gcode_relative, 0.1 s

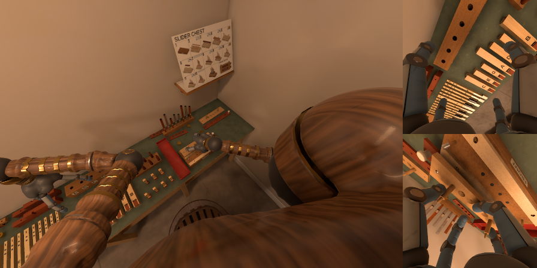R 562 -213 863, 61 12 -79, -21 98 -1, 152, tips 0 -87 180, 22 0 179, 0 85 180, -22 0 179. L 536 541 980, 0 0 -100, 0 -100 0, 195, tips 0 110 179, 110 0 179, 0 -110 179, -110 0 179. Base. Head -25 56. Camera 100 -31 1716, 50 -24 -83, -42 -91 0

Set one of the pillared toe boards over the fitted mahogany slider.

T1 G91 G1 X-0.3 Y0.0 Z-2.2 A0.0 B0.0 C0.0 S137.0
